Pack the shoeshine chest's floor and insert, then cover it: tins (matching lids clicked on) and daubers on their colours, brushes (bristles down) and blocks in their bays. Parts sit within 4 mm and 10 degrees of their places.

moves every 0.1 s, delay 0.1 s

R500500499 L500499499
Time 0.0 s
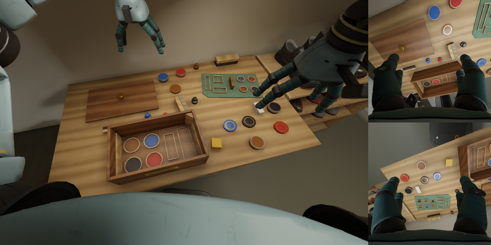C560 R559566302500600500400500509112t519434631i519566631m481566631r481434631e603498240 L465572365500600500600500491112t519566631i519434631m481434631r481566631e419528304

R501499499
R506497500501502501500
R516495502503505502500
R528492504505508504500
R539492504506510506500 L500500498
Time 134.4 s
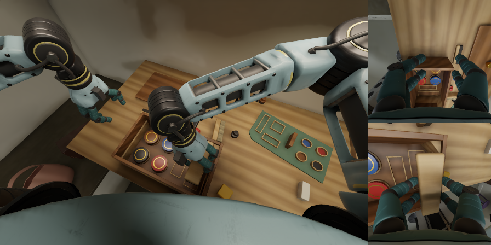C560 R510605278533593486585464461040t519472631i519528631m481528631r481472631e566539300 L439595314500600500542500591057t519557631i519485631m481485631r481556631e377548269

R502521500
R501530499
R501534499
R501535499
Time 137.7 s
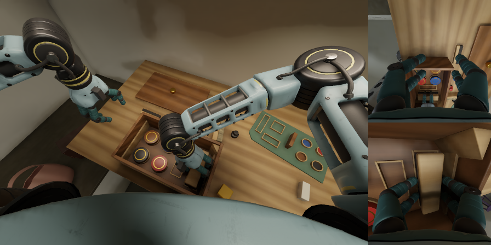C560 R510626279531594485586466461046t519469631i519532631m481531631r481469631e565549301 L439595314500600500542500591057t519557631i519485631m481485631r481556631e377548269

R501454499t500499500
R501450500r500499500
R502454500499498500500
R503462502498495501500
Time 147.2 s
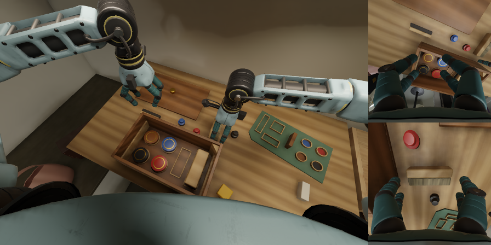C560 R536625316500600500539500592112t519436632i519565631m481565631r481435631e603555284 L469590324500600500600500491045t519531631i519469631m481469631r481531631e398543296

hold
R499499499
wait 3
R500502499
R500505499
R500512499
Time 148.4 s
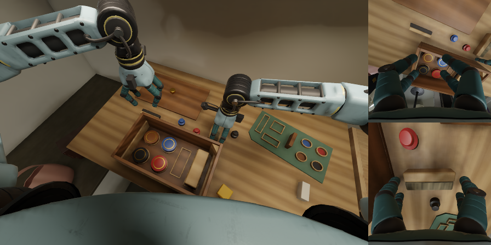C560 R535631316500600500539500592112t519436632i519565631m481565631r481435631e602557284 L469590324500600500600500491045t519531631i519469631m481469631r481531631e398543296

R500504499
hold
hold
hold
R500500499t500510500i500489500m500489500r500511500 L502497499500500497500
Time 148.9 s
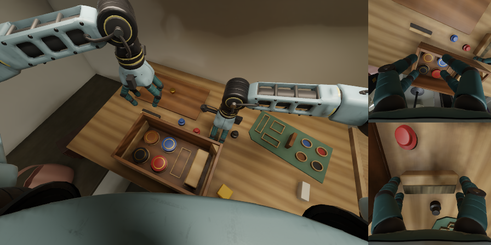C560 R535632316500600500539500592112t519436632i519565631m481565631r481435631e602557284 L469590324500600500600500491045t519531631i519469631m481469631r481531631e398543296

Rt500502501i500495502m500495502r500505502 L505494499500500494500e497497497
Rt500502499i500497499m500497499r500503499 L511489498499500487500
R500500499t500502499i500498499m500497499r500503499 L516484497499500480500
Rt500502499i500498499m500498499r500502499 L522478497498500471500
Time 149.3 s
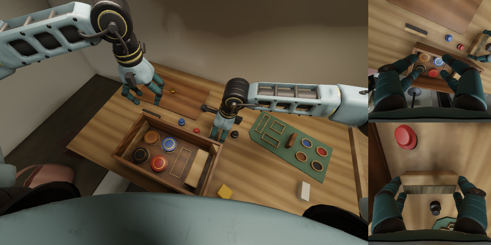C560 R535632316500600500539500592102t519441632i519559632m481559631r481442632e602557284 L473587323513599499599487491045t519531631i519469631m481469631r481531631e396543294

Rt500504500i500496500m500496500r500504500 L526474497497500466500
Rt500501500i500499500m500499500r500501500 L527473497497500464500
R500499500t500504501i500494501m500493501r500506501 L526474497497500466500
R500495499t500508501i500488502m500488502r500512502 L521478497498500472500
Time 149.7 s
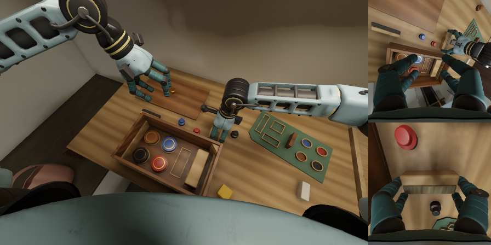C560 R535632316500600500539500592099t519443631i519558631m481556631r481444631e602558284 L482579323547588496588453492045t519531631i519469631m481469631r481531631e391546290

R500488499t500509502i500485503m500486502r500514502 L517483498498500477500
R500477499501499502500 L512488498499500484500
R501467499501498505500t500510501i500483502m500492500r500508500 L508492498499500489500
R500454499501496510500t500511501 L505495498500500494500
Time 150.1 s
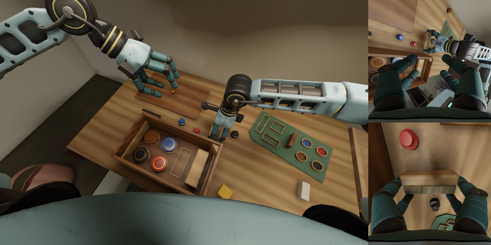C560 R535626316498600501538500593096t519444631i519556632m481542633r481458633e604555283 L488572322568573494572431494045t519531631i519469631m481469631r481531631e387550286

R500445499501495514500
R499440499502493518500t500508501i500487501m500502500r500498500
R497440500503492520500t500506501i500491501m500506500r500494500
R496445500504492520500t500504501i500493501m500508499r500492499
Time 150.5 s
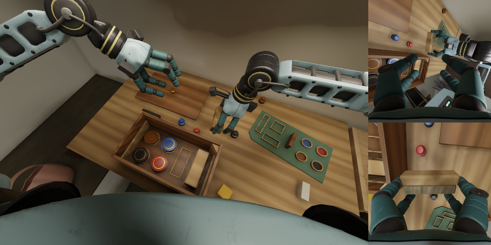C560 R534606316478598502530504595096t519444631i519557631m481541633r481459633e612550275 L488572322570571494571429493045t519531631i519469631m481469631r481531631e387550286

R494450500504492520500t500503501i500494501m500508499r500492499
R492456500504493518500i500495501m500507499r500493499e511494484 L500500499
R490462500503494516500e507493489
R488467501503495514500t500507501i500490502m500498500r500502500 Le499498500
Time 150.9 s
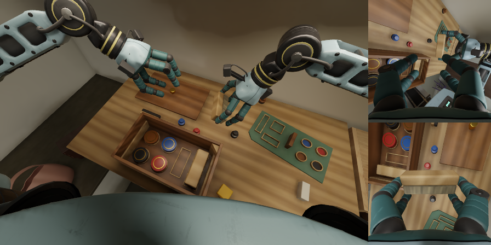C560 R532592317460591504522505597098t519443631i519557631m481549632r481451632e615549270 L488572322570571494571430494045t519531631i519469631m481469631r481531631e387550286

R485472502503496513500t500510501i500485502m500491501r500509501
R483479502503496511500t500510501i500483502m500490501r500510501
R481487502503497510500i500484502
R478494502503497509500t500506501i500488502m500501500r500499500
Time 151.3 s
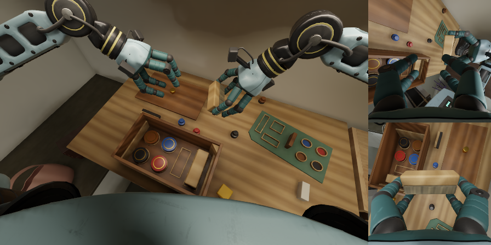C560 R525582318445584505515504599096t519445631i519557631m481541633r481459633e616547269 L488572322570571494571430494045t519531631i519469631m481469631r481531631e387550285

R474500503503497510500t500505501i500491502m500506500r500495500
R471506503503497510500t500503501i500493501m500508499r500492499
R471511503503497510500t500503501i500495501m500507499r500493499
R475517502503497509500t500503501m500506499r500494499
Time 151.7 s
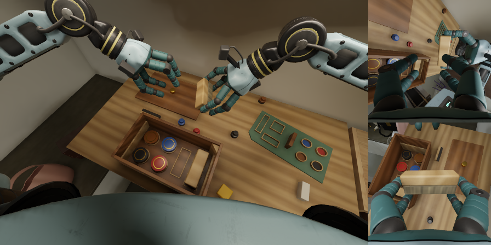C560 R516583319436577506511502599097t519443631i519557631m481548632r481453632e613550273 L488572322570571494571430494045t519531631i519469631m481469631r481531631e387550285

R482521501503498508500t500506501i500492502m500499500r500499500
R489520500t500509501i500487502m500494500r500506500
R495515499502499504500t500510501i500484502m500490501r500510501
R499509499
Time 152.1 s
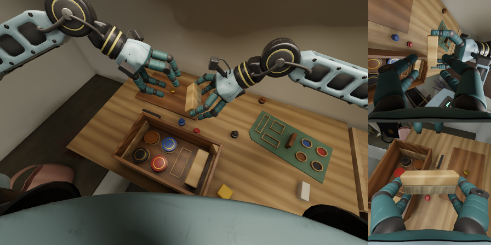C560 R510590320430572506509500600096t519445631i519557631m481545632r481455632e612554274 L488572322570571494571430494045t519531631i519469631m481469631r481531631e387550285

Rt500507501i500488502m500499500r500501500
Rt500505501i500491502m500505500r500496500
Rt500504501i500493501m500507499r500493499
Rt500503501i500494501m500507499r500493499
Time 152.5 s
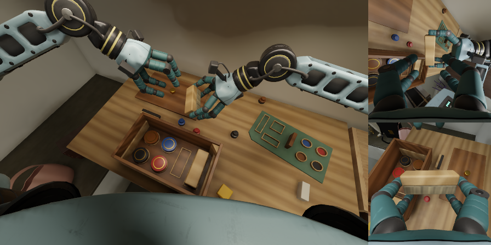C560 R510591320430571506509500600097t519444631i519557631m481545633r481455633e613555274 L488572322570571494571430494045t519531631i519469631m481469631r481531631e387550285

Rt500502501i500495501m500506499r500494499
Ri500496501m500505500r500495500
Rt500504501i500494501m500501500r500499500
Rt500508501i500489502m500494501r500506501
Rt500511501i500484502m500489501r500511501
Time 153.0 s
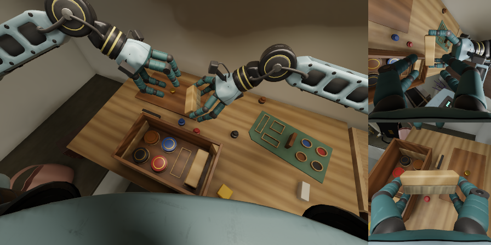C560 R510591320430571506509500600098t519443631i519557631m481551632r481449632e613555274 L488572322570571494571430494045t519531631i519469631m481469631r481531631e387550285

Ri500483502
Rt500509501i500484502r500506500 L501500499
Rt500507501i500488502m500501500r500499500 L504503498
Rt500505501i500491501m500505499r500495499 L509508498
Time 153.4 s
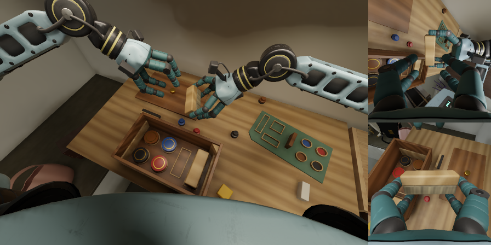C560 R510591320430571506509500600096t519445631i519557631m481541633r481459633e613555274 L489572322570571494571430494045t519531631i519469631m481469631r481531631e387550285

Rt500504501i500493501m500507499r500493499 L516515497500500501500
Rt500503501i500494501m500507499r500493499 L523522497
Ri500495501m500506499r500494499 L526525496
Rt500503500 L526526496501499501500
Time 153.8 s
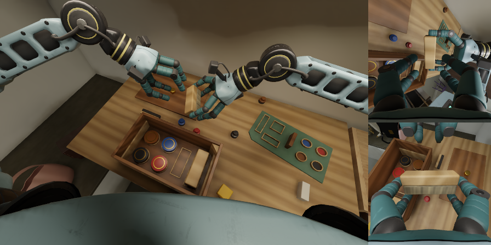C560 R511591320430571506509500600097t519444631i519557631m481547632r481453632e613555274 L493577322570572494571430494045t519531631i519469631m481469631r481531631e389551288

Ri500496501m500503500r500497500 L522521497
Ri500494501m500501500r500499500 L516516497
Rt500503501i500495501r500499500 L511511498
Rm500501500r500499500 L508508498
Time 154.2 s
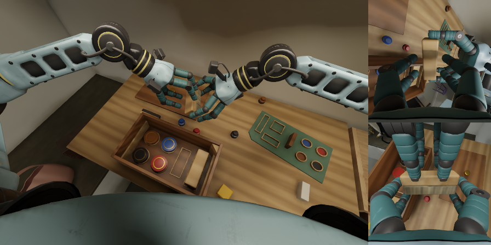C560 R510591320430571506509500600097t519444630i519557631m481551632r481449632e612555274 L502585321569572495572431494045t519531631i519469631m481469631r481531631e394554293

Ri500496501 L505505499
Rt500504501i500494501m500499500r500501500
Rt500507501i500490502m500495501r500505501
Rt500508501i500487502m500492501r500508501
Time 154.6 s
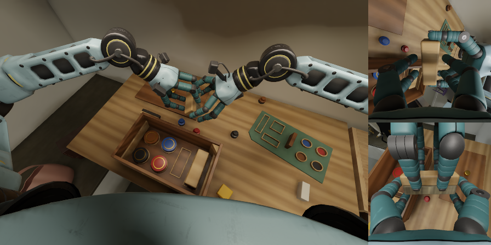C560 R510591320430571506509500600097t519444631i519557631m481551632r481449632e613555274 L503587321569572495572431494045t519531631i519469631m481469631r481531631e395554294

hold
Rt500506501i500490502m500498500r500502500
Rt500504501i500492502m500502500r500498500
Rt500503501i500493501m500505499r500495499
Ri500494501m500505499r500495499
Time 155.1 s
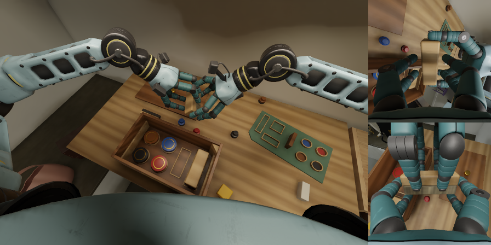C560 R510591320430571506509500600097t519444631i519557631m481545633r481455632e613555274 L503587321569572495572431494045t519531631i519469631m481469631r481531631e395554294

Rt500503501i500495501m500504499r500495499
Ri500496501m500503500
Rt500504501i500494501m500501500r500499500 Lt500494500i500506500m500506500r500494500
Rt500506501i500491502m500497501r500503501 Lt500488500i500512500m500512500r500488500
